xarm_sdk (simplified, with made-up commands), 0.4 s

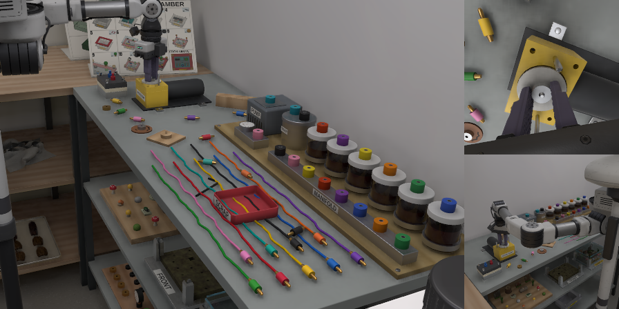R 719 231 92, 0 0 -100, 91 42 0, 23. Base. Camera -174 -1436 680, 54 73 -41, 82 -58 5
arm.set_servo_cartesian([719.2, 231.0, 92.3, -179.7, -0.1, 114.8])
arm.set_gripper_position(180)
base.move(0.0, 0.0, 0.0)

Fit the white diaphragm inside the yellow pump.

arm.set_servo_cartesian([719.1, 230.9, 86.6, -179.9, 0.0, 114.8])
arm.set_gripper_position(281)
